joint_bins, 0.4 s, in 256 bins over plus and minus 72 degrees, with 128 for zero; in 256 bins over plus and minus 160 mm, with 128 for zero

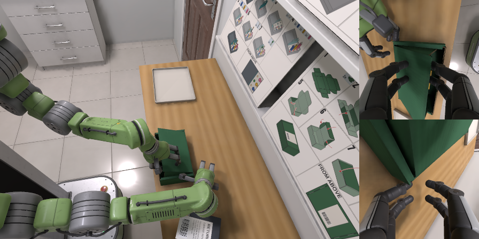R joints 3 19 44 29 66 -90 -44, 686 -76 41, 31 59 -74, 34 66 67, 26, tips 18 -21 147, 18 21 146, -18 21 146, -18 -21 147. L joints -32 -13 78 46 25 -112 65, 541 -30 97, 38 0 -92, -92 1 -38, 42, tips 18 28 146, 18 -30 146, -18 -30 146, -18 27 146. Torso joints 630. Base. Camera 489 -375 862, 14 57 -81, 98 -19 4

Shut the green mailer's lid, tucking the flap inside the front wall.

128 128 128 128 128 128 128 52 128 128 128 128 128 128 128 128 128 128 128 128 131 140 128 112 142 115 132 61 129 131 129 128 123 129 128 124 129 129 132 129 128 128 128 128
